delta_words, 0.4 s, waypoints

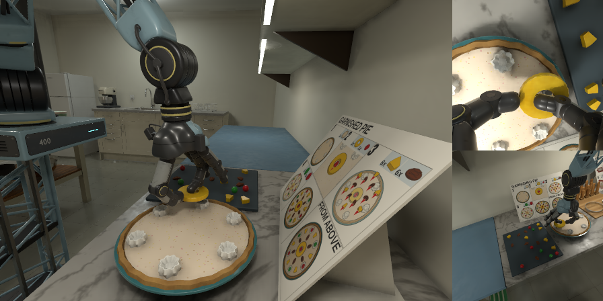R -87 222 428, 6 99 9, 56 -11 82, 17, tips 0 -22 158, 30 110 168, 0 18 160, -30 110 168. Camera 305, 1 25 97, 100 -3 0

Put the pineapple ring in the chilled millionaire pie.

R right 2 down 12 near 78 cw 3 close 15t500501499i500500500m500497498r500500500
